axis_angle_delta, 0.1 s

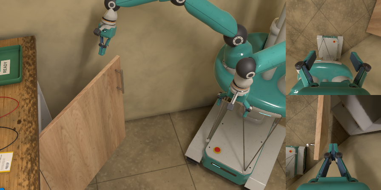R 433 -693 904, 42 -4 -91, 13 -99 10, 0. L 436 -55 912, 0 0 -100, 0 -100 0, 96. Camera 1264 44 1917, -54 -33 -77, -53 85 0

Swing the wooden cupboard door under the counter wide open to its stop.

right position: 0.3 -0.4 -0.1; rotation: -0.61 -0.74 -0.29 0.4
left position: 0.0 0.0 0.0
